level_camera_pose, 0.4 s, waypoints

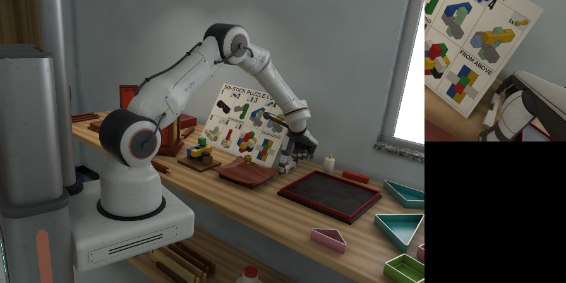R 338 561 1389, -11 99 9, 59 -1 81, 78, tips 21 -1 177, 22 134 178, 9 62 105, -14 57 93, -31 55 85. Base. Camera 585, 2 33 94, 100 -5 0
R585640597489599509559499581078t500500500i500500500m500500500r500500500l500500500 B500500500

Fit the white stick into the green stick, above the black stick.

R585640597490599509559499581060t500512500i500486500m500499499r500500499
